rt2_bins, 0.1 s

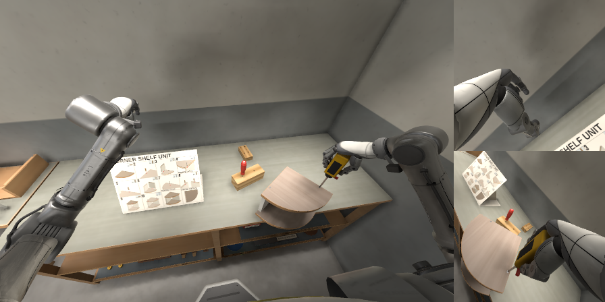R 440 -475 348, 4 2 -100, 86 50 4, 35, tips 14 23 134, 25 74 135, 8 75 135, -12 71 131. L 691 255 467, 42 13 -90, -91 9 -41, 42, tips 12 -11 131, 16 -91 132, 7 -47 80, -11 -44 71. Base. Head -9 45. Camera 133 -12 811, 70 -11 -70, -16 -99 0

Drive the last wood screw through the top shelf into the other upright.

0 128 128 127 128 128 128 205 128 128 128 128 128 128 128 128 128 128 128 128 128 128 128 128 128 128 151 128 128 128 128 128 128 128 128 128 128 128 128 128 128 128 128 128
